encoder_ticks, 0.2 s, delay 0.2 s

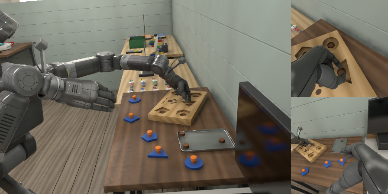R joints 81 33 -34 112 -96 79 -109, 461 -20 1096, -24 73 -64, 96 29 -2, 96, tips 15 -12 123, 21 106 124, 4 106 125, -13 107 122, -28 104 102. L joints 96 67 -86 78 60 -69 110, 620 527 873, 44 -26 -86, -16 -96 21, 5, tips 15 -32 123, 16 -61 124, 7 -43 70, -10 -41 62, -21 -40 56. Torso joints 188. Camera 878 -621 1377, -36 85 -38, 93 35 -8
2969,2424,1658,3324,953,2951,808,96,15,-12,123,21,106,124,4,106,125,-13,107,122,-28,104,102,3140,2808,1066,2937,2727,1264,3294,5,15,-32,123,16,-61,124,7,-43,70,-10,-41,62,-21,-40,56,188

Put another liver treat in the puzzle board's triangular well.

2969,2424,1658,3325,953,2951,808,96,15,-12,123,21,106,124,4,106,125,-13,107,122,-28,104,102,3150,2781,1089,2854,2826,1231,3206,14,15,-27,124,16,-67,125,7,-43,74,-10,-41,66,-21,-40,59,188
